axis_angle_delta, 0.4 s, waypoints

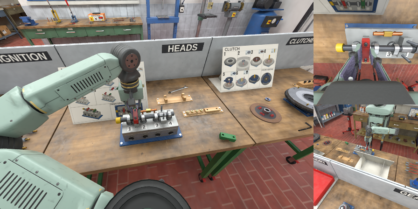R 605 18 150, 0 1 -100, 0 -100 -1, 19. Base. Head -10 44. Camera 237 -14 544, 71 -12 -69, -17 -98 0

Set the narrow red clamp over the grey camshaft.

position: 0.0 0.0 -0.4; rotation: -0.03 -0.21 -0.98 0.7; gripper: 3.2
base: 0.0 0.0 0.0
head: 0.1 -0.1
